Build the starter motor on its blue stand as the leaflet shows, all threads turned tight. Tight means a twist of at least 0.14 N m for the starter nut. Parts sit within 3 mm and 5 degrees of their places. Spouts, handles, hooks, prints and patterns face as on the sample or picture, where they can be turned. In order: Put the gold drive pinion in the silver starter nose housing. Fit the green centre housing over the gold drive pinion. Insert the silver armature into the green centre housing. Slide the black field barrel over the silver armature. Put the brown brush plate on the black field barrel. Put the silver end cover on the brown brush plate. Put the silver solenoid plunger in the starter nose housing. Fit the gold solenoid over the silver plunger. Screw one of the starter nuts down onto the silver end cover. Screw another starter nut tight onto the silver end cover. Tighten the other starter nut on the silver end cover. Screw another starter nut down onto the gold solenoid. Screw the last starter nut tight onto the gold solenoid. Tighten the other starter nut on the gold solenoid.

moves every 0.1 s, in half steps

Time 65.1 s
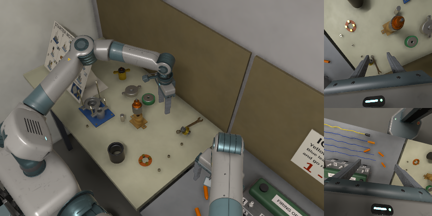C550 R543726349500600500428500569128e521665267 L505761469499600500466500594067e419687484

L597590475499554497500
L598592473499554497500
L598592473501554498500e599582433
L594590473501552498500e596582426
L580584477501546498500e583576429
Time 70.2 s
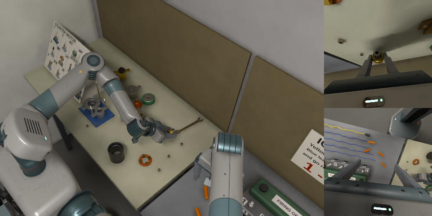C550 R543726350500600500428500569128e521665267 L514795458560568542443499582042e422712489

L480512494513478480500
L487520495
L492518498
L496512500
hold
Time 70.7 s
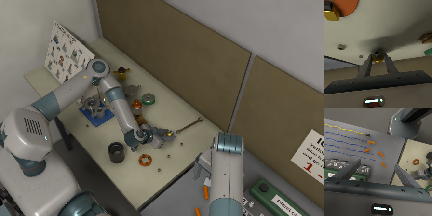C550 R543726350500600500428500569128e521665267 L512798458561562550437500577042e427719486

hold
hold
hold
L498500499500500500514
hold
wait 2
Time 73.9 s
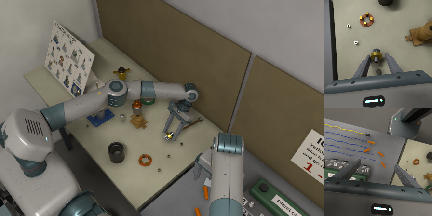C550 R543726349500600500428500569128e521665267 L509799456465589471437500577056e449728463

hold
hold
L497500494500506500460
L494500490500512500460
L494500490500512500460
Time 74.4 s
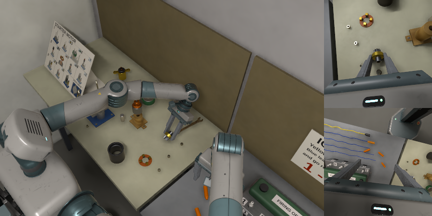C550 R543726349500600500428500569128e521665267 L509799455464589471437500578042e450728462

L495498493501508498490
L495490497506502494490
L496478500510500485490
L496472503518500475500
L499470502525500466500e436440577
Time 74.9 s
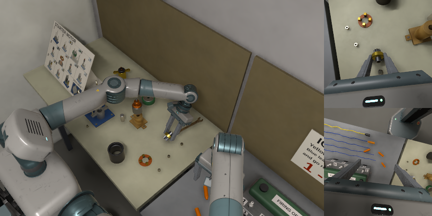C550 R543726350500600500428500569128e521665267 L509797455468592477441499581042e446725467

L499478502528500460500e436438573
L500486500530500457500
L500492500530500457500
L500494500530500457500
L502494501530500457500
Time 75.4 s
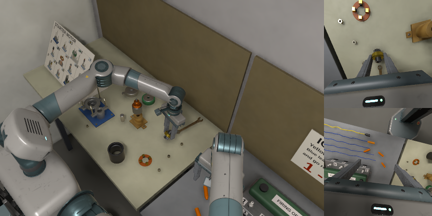C550 R543726349500600500428500569128e521665267 L510795455494600497441499580042e433713481

L501496503530500457500
L501494503530500457500
L500496500530502457500e466468521
L500494500530502457500
L500494500530502457500
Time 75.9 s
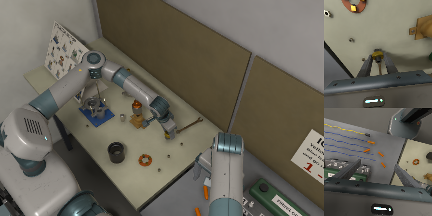C550 R543726349500600500428500569128e521665267 L511795456522596517440499580042e425707486

L500496500530500457500
L500500500530500457500
L500502500530500457500
L500504500529500459500
L500508500522500467500
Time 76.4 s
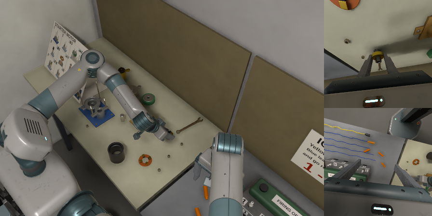C550 R543726349500600500428500569128e521665267 L511796456547581535440500580042e423708488

L501512498514502478500
L499512497508502489500e509520496
Le506510497
hold
hold
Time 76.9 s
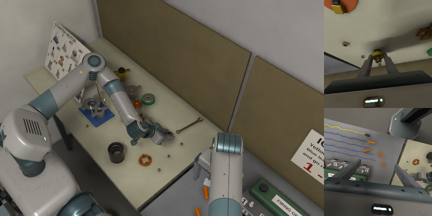C550 R543726349500600500428500569128e521665267 L511796456555573541441500581042e424712487

hold
hold
L497508501498500499514
L497508501497498501500
L499500502493498510500
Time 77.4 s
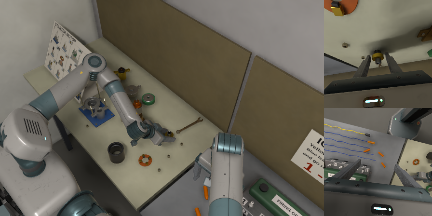C550 R543726349500600500428500569128e521665267 L511798456555573540441500581056e424712488

L496492500485496519500
L496488500478496529500
L494488499473494533500e506466489
L495488497470494539500e509466487
L496488495468492539500
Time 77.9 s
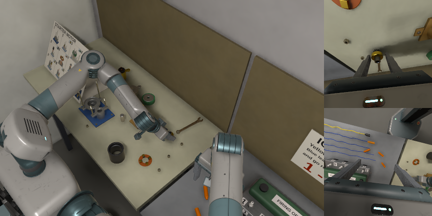C550 R543726349500600500428500569128e521665267 L511797456542584533439500579056e424707487

L494486494468494539500
L494488494466494539500
L494488494466494539500
L494488494467494537500
L494488494468494535500
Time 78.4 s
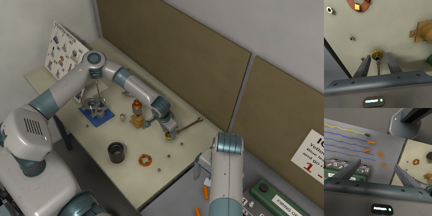C550 R543726349500600500428500569128e521665267 L510795456515598513435500576056e427707485

L494488494472494531500
L494490494479496523500
hold
hold
hold
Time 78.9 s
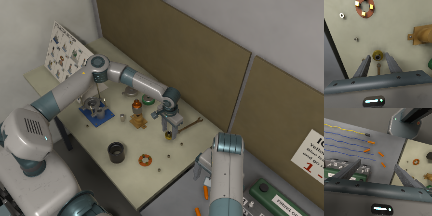C550 R543726349500600500428500569128e521665267 L510793455500600500433500574056e430710482

L497498501
hold
L497498501500500500460
L497498501500500500460
L497498501500500500460
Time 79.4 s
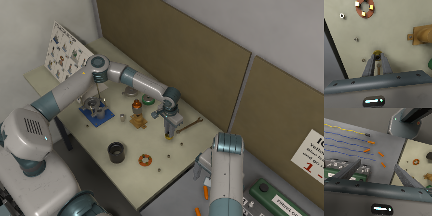C550 R543726349500600500428500569128e521665267 L510793455500600500433500574021e430710482

L497498501501500498478
hold
hold
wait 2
L498494499
L496474500e506482494
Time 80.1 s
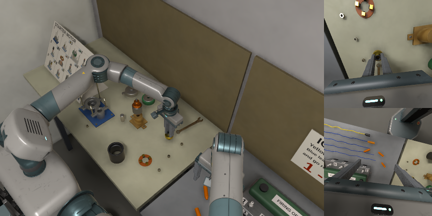C550 R543726349500600500428500569128e521665267 L510793455500600500433500574021e430710483

L491448500500500500500
L466420500
L435408499
L399418503
L374438508e404448553
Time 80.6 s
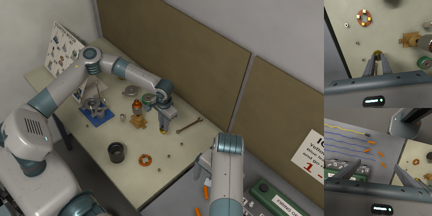C550 R543726349500600500428500569128e521665267 L501780455501600501433500574021e424701486

L357456512
L353466517
L350470522
L349472528
L350472536
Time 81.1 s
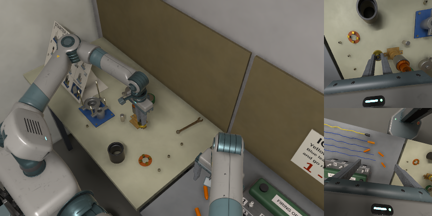C550 R543726349500600500428500569128e521665267 L474773459501600501433500574021e401695497

L352472544e361486539
L356470550
L357472555
L361472562
L364472568
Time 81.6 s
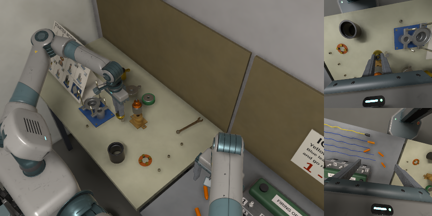C550 R543726349500600500428500569128e521665267 L447768469501600500433500574021e373693504

L367470574e348510505
L371472581
L374476587
L379482592
L385492597
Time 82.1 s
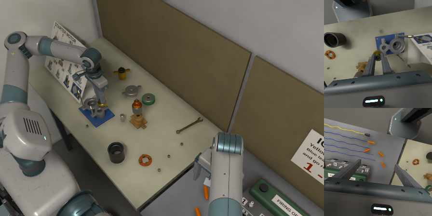C550 R543726350500600500428500569128e521665267 L424764485501600500433501574021e343697504

L390506600
L403532593e398544480
L419556579
L446568555
L467566532
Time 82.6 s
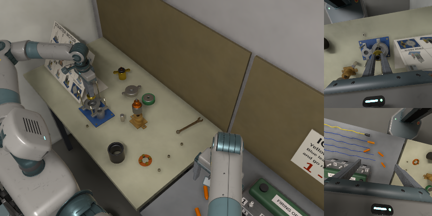C550 R542726350500600500428500569128e521665267 L408772501501600500433501574021e323706500

L485548515
hold
hold
hold
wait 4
L502498496
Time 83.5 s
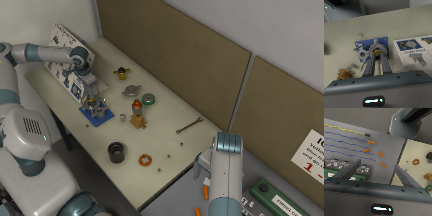C550 R543726350500600500428500569128e521665267 L407777502500600500433500574021e322709500

hold
hold
hold
hold
L496502498
L497508496
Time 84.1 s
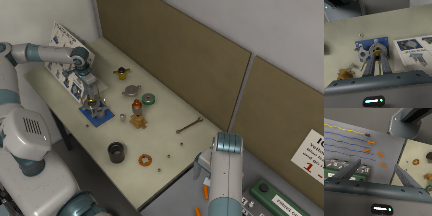C550 R543726350500600500428500569128e521665267 L407777502500600500433500574021e322709500

L497516496
L497520496
L498524499
L498528499
L498528499
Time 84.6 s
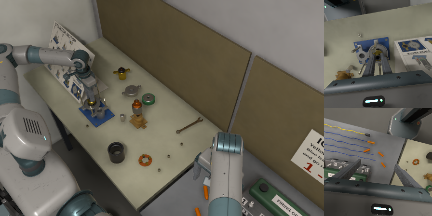C550 R543726350500600500428500569128e521665267 L407782502500600500433500574021e322710501

L498528499
L499528497
L499528497
L499522497
L498516499
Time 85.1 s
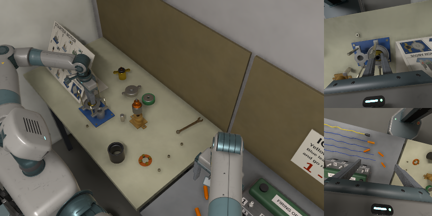C550 R543726350500600500428500569128e521665267 L407787502500600500433500574021e322712501

L498510499
L498504499
hold
hold
L498500499500500500513
hold
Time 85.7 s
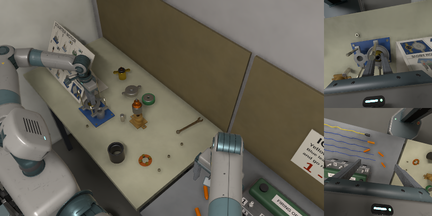C550 R543726350500600500428500569128e521665267 L407788502500600500433500574034e322713501

hold
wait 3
L499482497
L499454497e505478498
L499418497
L499384497500502500500
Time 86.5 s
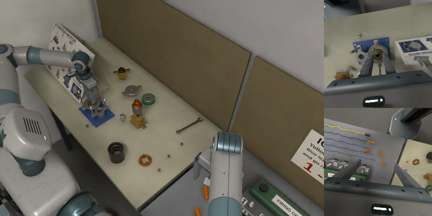C550 R543726350500600500428500569128e521665267 L407783502500600500433500574034e322711501

L500362500500504500500
L503350499500506500500
L520356504500506500500e534438500
L549372510499506502500
L585404518499508502500
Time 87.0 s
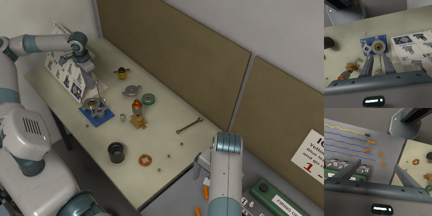C550 R542726350500600500428500569128e521665267 L411755503501600500436500577034e325701500

L616446525
L633486528500508500500
L639520529e636482520
L636546529503506499500
L630564528503506499500
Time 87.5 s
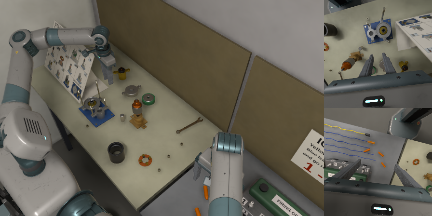C550 R543726350500600500428500569128e521665267 L436755508499600500439500579034e349694504

L625578528503506499500
L624584527501508498500
L623588529e625540503
L623588529501506498500e624540496
L621588528502506496500e629544492
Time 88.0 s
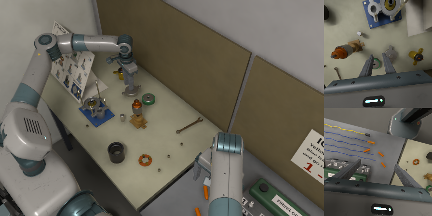C550 R543726350500600500428500569128e521665267 L460770514499600499442500582034e373700506

L618588529504506497500e630548485
L608582526504506497500
L592574522501506498500
L566556517
L538536509
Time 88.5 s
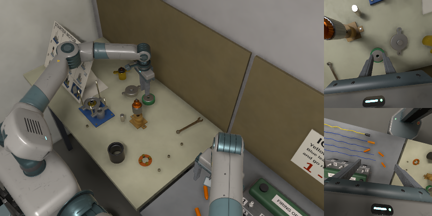C550 R543726350500600500428500569128e521665267 L479784518499600499446500584034e394708502

hold
L504506502
hold
hold
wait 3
L496498500
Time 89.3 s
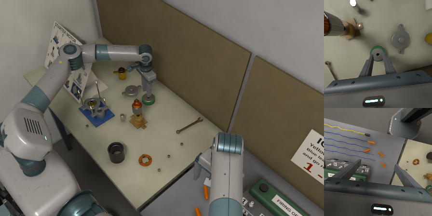C550 R543726349500600500428500569128e521665267 L480786519500600500446500584034e397710502

hold
L496498500
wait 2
L496498500501500498540
L496498500501500498540
L497498501500500500540
L498498499500500500535
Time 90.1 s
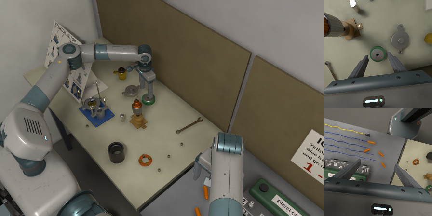C550 R543726350500600500428500569128e521665267 L480786519500600500446500584074e396710502

hold
hold
L500510500
L505532503500502500500
L507554504
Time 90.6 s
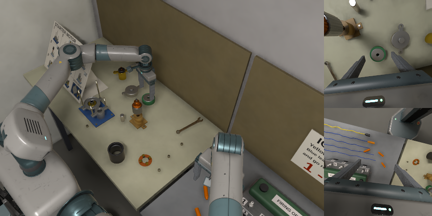C550 R543726349500600500428500569128e521665267 L480787519500600500446500584099e396711502

L510568503
L505566503501502498500e517534498
L502558501
L498542499
hold
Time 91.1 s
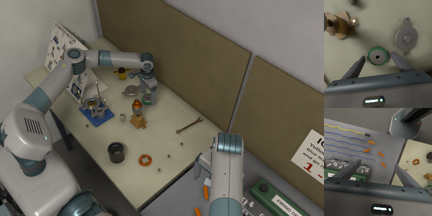C550 R543726350500600500428500569128e521665267 L482798519500600500447500585099e399717502

hold
hold
hold
hold
L497498501500500500460
L497498501500500500460
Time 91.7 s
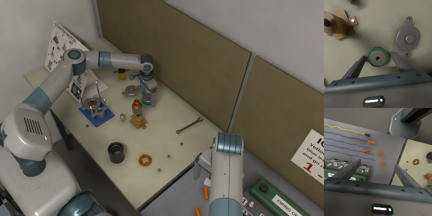C550 R543726349500600500428500569128e521665267 L481800519501600500447500585087e399718502

L498498499500500500460
L498498499500500500490
L498498499500500500490
L498498499500500500490
L496484498
L496460500
L480428496500498500500
L454402489500496500500
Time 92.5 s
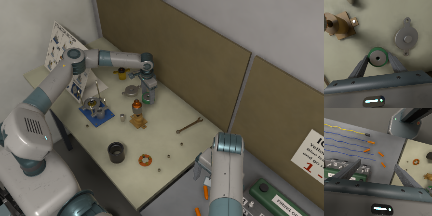C550 R543726350500600500428500569128e521665267 L481797519500600500447500585074e398716502

L424388482500494500500e421434517
L401386477500492500500
L389388475500492500500
L383392474500492500500
L381394473499492502500
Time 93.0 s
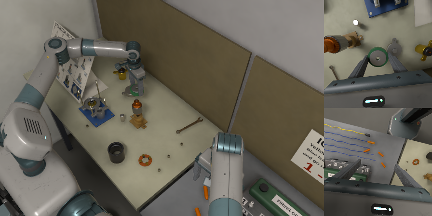C550 R543726350500600500428500569128e521665267 L465776515501600501443500582074e379704505

L381394473499492502500e386450501
L380394470499492502500e391454496
L380394470499492502500e391456492
L380394470e393462488
L382394471497492501500e393466484
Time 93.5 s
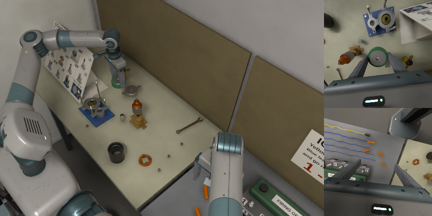C550 R543726350500600500428500569128e521665267 L443757510501600501439499579074e357695505

L380396470e395470480
L377398471499492502500
L374422469499492502500
L368460468499492502500
L377516471500492500500
